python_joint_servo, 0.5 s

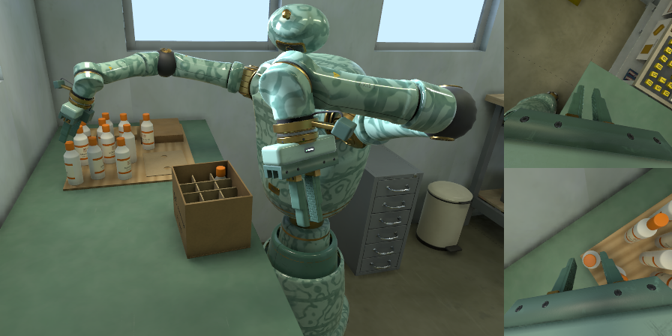R joints 115 41 -106 69 -130 91 -138, 684 -383 177, 36 -29 -89, -63 -78 0, 45. L joints 156 64 -130 97 146 -138 164, 457 487 294, -1 35 -94, 100 0 -1, 16. Torso joints 260. Base. Camera 819 862 617, -50 -75 -43, -84 54 4
right.servo_j([2.000, 0.713, -1.849, 1.199, -2.271, 1.588, -2.412])
right.gripper.move(0.045)
left.servo_j([2.724, 1.125, -2.269, 1.687, 2.543, -2.407, 2.859])
left.gripper.move(0.016)
torso.move(0.260)
base.move(0.000, 0.000, 0.000)

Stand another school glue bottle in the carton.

right.servo_j([1.948, 0.726, -1.848, 1.219, -2.285, 1.537, -2.363])
